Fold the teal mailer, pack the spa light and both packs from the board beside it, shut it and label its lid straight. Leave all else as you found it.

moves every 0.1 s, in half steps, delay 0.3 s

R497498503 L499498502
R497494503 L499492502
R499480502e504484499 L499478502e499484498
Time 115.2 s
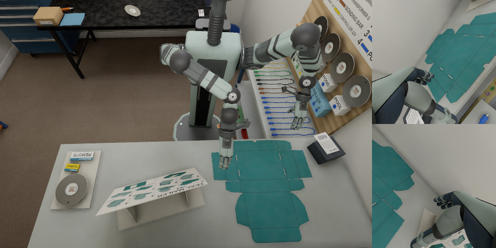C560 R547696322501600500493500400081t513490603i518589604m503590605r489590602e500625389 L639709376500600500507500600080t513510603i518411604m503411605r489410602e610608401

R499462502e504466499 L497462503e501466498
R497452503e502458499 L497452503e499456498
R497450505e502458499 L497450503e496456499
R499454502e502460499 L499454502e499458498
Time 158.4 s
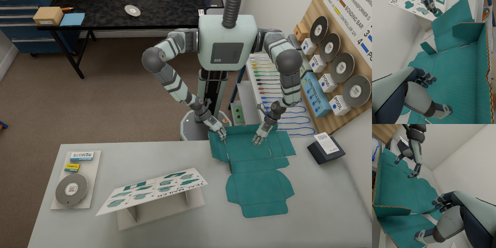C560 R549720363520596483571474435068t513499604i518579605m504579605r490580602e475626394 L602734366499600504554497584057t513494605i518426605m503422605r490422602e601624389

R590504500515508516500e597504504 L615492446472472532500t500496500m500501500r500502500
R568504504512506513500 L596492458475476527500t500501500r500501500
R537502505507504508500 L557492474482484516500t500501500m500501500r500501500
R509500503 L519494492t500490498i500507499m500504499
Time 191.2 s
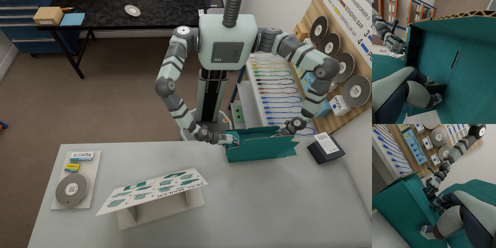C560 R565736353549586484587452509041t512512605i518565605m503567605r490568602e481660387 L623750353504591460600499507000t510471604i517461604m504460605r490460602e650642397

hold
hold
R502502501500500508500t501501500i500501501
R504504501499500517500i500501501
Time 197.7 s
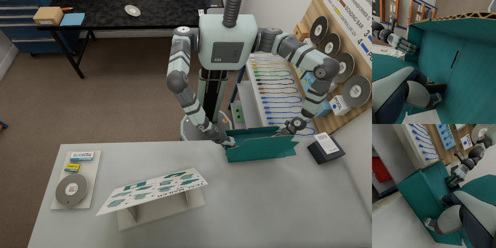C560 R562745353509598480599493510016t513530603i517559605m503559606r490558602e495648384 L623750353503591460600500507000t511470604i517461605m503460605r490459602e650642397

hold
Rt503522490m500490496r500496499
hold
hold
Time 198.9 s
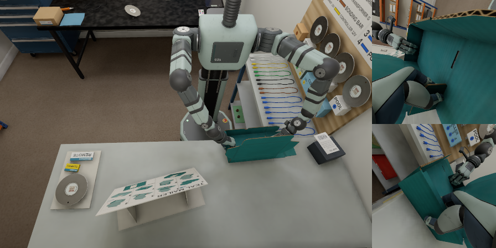C560 R561746352499598479599503510008t513532602i518552604m503553604r489553601e500645384 L623750353503591460600500508000t511470604i517461605m503460605r490459602e650642397

R502502501499500504500t500487502i500509501
R502502499499500504500t500487502i500506501m500505501r500504501
hold
Rt500497501m500502501
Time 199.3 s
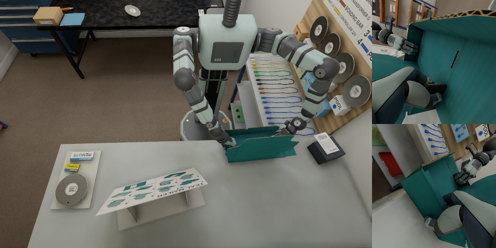C560 R562747352492597478599510510013t513530602i518555604m503556604r489557601e504644384 L623750353503591460600500508000t511470604i517461605m503460605r489459602e650642397

hold
hold
hold
Rt500499500
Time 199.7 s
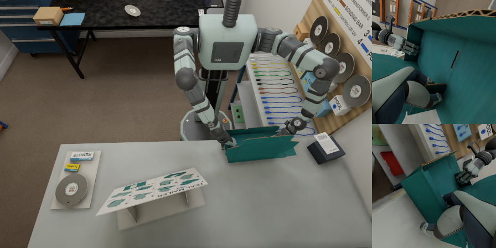C560 R562747352490597478599512510031t513518604i518562605m503561605r489562602e505644384 L623750353503591460600500508000t511470604i517461605m503460605r489459602e650642397

R498500499
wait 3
R497480511510500486500t500503500i499497500m501497500r500498500
R494458523520500475500t500508498i499496499m501497499
R491440519517502480500t500501500i500499500m500498500
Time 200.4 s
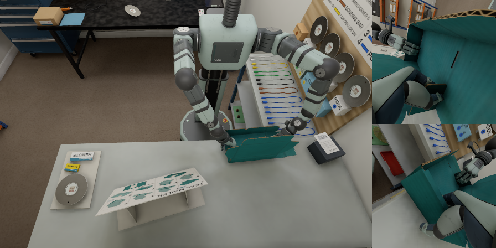C560 R561747352490597478599512510032t513517605i518562605m503562605r489561602e505644384 L623750353503591460600500508000t511470604i517461605m503460605r489459602e650642397

R491432511511502488500t500504500i500498500m500498500
R484444503t501511497i500494499m500496499
R477466499t500501500i500499500m500499500
R480490498t500497500i500501500m500501500
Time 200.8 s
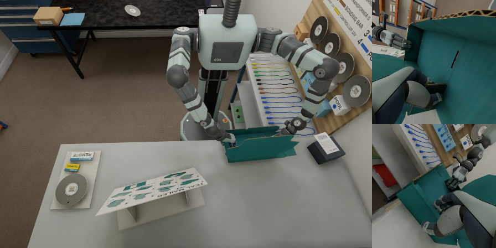C560 R560737356503599488600498510025t513521604i518559605m503559605r489560602e497640385 L623750353503592460600500508000t511470604i517461605m503460605r489459602e650642397

R492510500t499492502
R498524501
R500530500e500530494
R498528501i500502501
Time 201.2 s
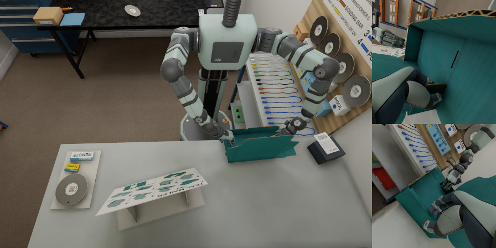C560 R557732356505599490599496510022t513523604i518557605m503558605r489560602e491634386 L623750353503591460600500508000t511470604i517461605m503460605r489459602e650642397

R494530500i500504502
Ri500506503m500502501
Ri500507503
Ri500508504m500503502
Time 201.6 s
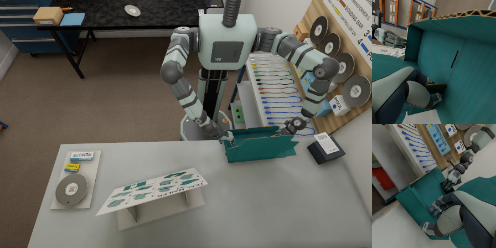C560 R558733356507599489599494510024t512519605i517554603m503557604r489560602e491637386 L623750353503591459600500508000t511470604i517461605m503460605r489459602e650643397

Ri500509504
Ri500510504m500504502
Ri501512503m500504501
R494528500
R494508500i501514502
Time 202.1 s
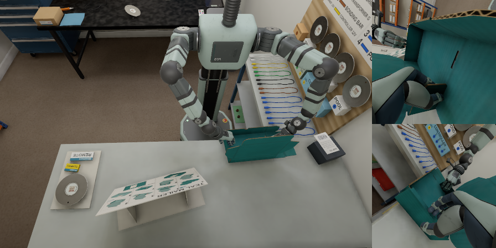C560 R557733356507599490599494510024t512519605i517554605m503558605r489560602e491638386 L623750353503591459600500508000t511470604i517461605m503460605r489459602e650643397

R497486503498500507500i501514502
R508482519487500504500i501512501m500499500
R516486537471500502500i500503500
R518500551463500501500i499494499m500498499
R518512553463500501500i499491498
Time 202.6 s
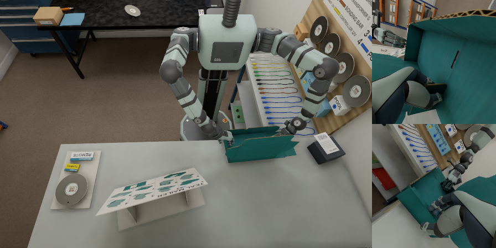C560 R556732356505599490599496510030t512519605i518563607m503561606r489560602e491635386 L623750353503592460600500508000t511470604i517461605m503460605r489459602e650643397

R510530533477500501500
R503546510
R502544499
R502530499
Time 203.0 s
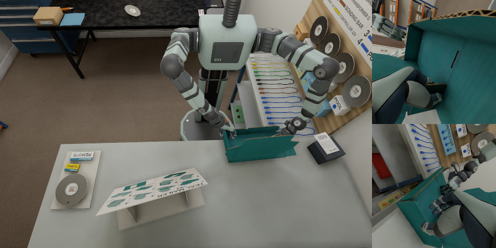C560 R560731365504594466599499510029t512519605i518562606m504559605r489560602e492630388 L623750353503591460600500508000t511470604i517461605m503460605r489459602e650643397

R500516500
hold
R500502500
hold
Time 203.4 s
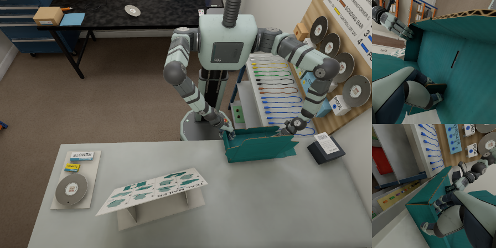C560 R560740366504593463599500510027t512519605i517559605m504559605r489560602e494637385 L623750353503592460600500508000t511470604i517461605m503460605r489459602e650642397

hold
Rt500502500i500499500m500498500r500498500 L502516506t505472487i498514493m501508496
R501502502t500505500i500496500m500495500r500495500 Lt505475489i499512494r501503499
Rt500505500r500495500 L502512506t505477490i499511495m501507497r501502499
R500502500t500505500i500496500m500495500r500494500 L502510506t504478491i499510495m501506497
Rt500505500i500496500m500495500r500494500 L501508504t505480492
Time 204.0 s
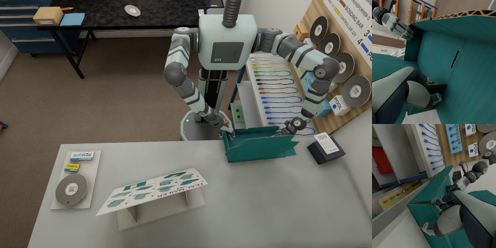C560 R560741366504593463599500510026t512520605i517559605m504558605r489559602e494638385 L623750353503592460600500508000t511470604i517461605m503460605r489459602e650642397

Rt500505500i500496500m500495500r500494500 L501506504i500510496
R499500502t500505500i500496500m500495500r500494500 Lt505480493i500508496r500502499
R497500503498502501500t500505500i500496500m500495500r500494500 L499506504t504481493m502505497
R481500506t500505500i500496500m500500499r500499499e482504501 L485506505502502499500i499508496r500501499
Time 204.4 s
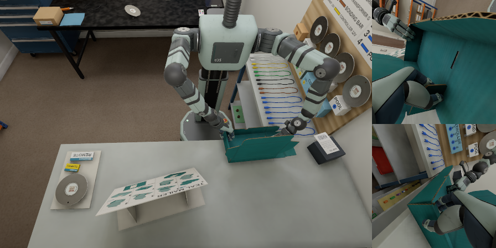C560 R560741366504593463599500510014t513526605i517554605m504552605r489552602e494638385 L623750353503592460600500507000t510470604i517461604m502460605r490459602e650642397

R463498509500504500500t500502499i500495500m500500499 L464508505502504499500
R447498510500506500500t500504499i500499500m500497499r501496499 L446506502502504499500
R436496511500506500500t501510497i500495498m500494499r501497499 L435506501502506499500t504482493
R439498512500506500500t502516494i500492496m500492498 L437506500501506502500
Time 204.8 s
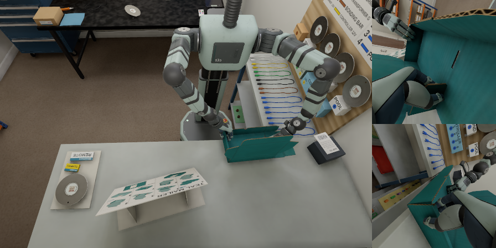C560 R559741367504593462600500510008t512530605i517550606m503550606r489550603e493638385 L622750354503592461600500507000t511470604i517460605m503459605r490459602e649641396

R447498510500506500500t502518493i500491496r501495498 L444504501501506502500
R457500509i499491496m501492496 L454504501t504483494
R465500509500504500500i499491497 L463504501502502499500
R479498506 L477504501502502499500
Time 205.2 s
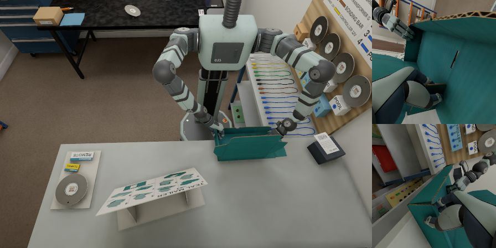C560 R546741369502593462600500505005t513532604i518549605m503549606r489550603e484636388 L609750353501592460600500502000t510470604i516460605m503459605r489458602e643641393

L490504501
hold
hold
Rt501509497i500496498m500496498r500498499
